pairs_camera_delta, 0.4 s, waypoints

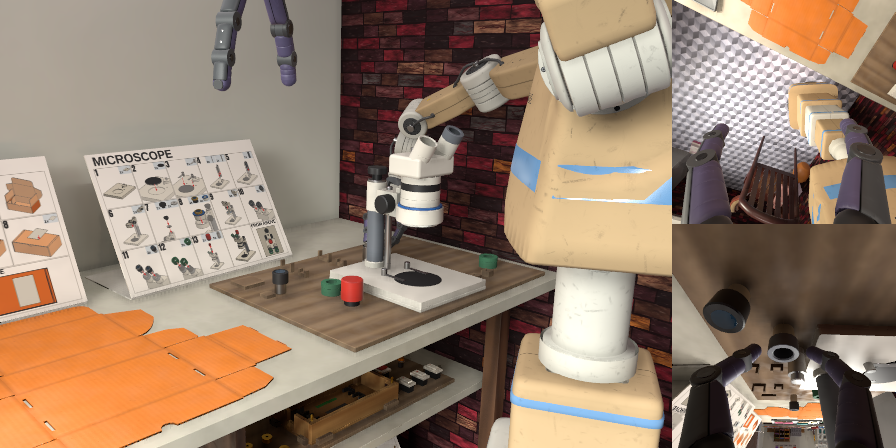R 98 37 1521, -33 94 -7, 66 18 -73, 52, tips 0 -35 146, 0 34 147. L -78 -151 665, -1 97 24, 34 -22 91, 126, tips 0 75 146, 0 -74 147. Base. Camera 452, 1 -97 -24

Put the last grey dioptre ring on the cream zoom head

R: position x=-2 y=+5 z=+0 rotation rx=-0.1 ry=-0.1 rz=+0.4 grip=+1 thumb thumb_x=+0 thumb_y=+0 thumb_z=+0 index index_x=+0 index_y=+0 index_z=+0 | L: rotation rx=+0.0 ry=+0.0 rz=-0.1 | base forward=+0 left=+0 turn_left=+0.0
